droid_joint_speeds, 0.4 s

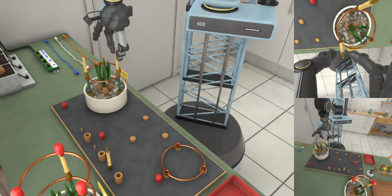R joints 2 24 -38 122 16 40 81, 487 -310 265, -5 -6 -100, -64 -76 8, 30, tips 0 -27 176, 30 116 164, 0 26 178, -30 115 165. Torso joints 563. Camera 1207 55 684, -74 -26 -62, -32 95 -1

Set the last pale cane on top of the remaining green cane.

[-0.14, 0.01, -0.02, -0.23, -0.05, 0.23, 0.20, 0.80, 0.000, 0.000, 0.000, 0.000, 0.008, -0.009, 0.000, 0.000, 0.000, 0.000, 0.012, -0.012, 0.000]
